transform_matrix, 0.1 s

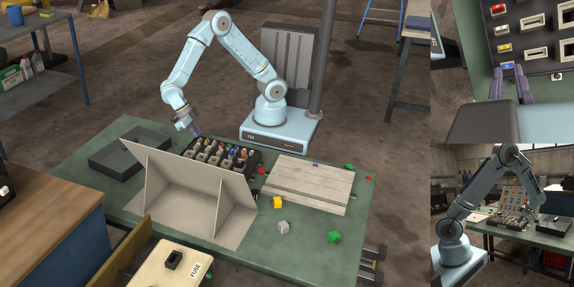R 449 -187 70, -1 56 -83, 100 1 -1, 18. Base. Camera 1688 454 941, -76 -34 -56, -41 91 -1
matrix: 0.002 1.000 -0.014 0.449 0.828 0.007 0.561 -0.187 0.561 -0.013 -0.828 0.070; gripper: 0.018
base: 0.000 0.000 0.000

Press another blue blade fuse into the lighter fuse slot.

matrix: 0.010 1.000 0.001 0.447 0.835 -0.009 0.551 -0.187 0.551 -0.005 -0.835 0.060; gripper: 0.000
